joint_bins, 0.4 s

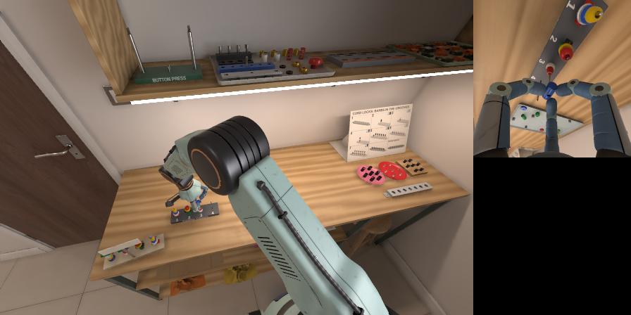R joints -36 47 88 -18 44 48, 475 298 96, 9 -15 -98, 100 4 9, 18, tips 0 -19 133, 13 7 132, -16 8 132. Torso joints 320. Base. Camera 48 197 774, 70 -11 -71, -16 -99 0

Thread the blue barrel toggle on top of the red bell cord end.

125 136 117 121 143 152 5 128 128 128 128 128 128 128 128 128 128 128 128 128
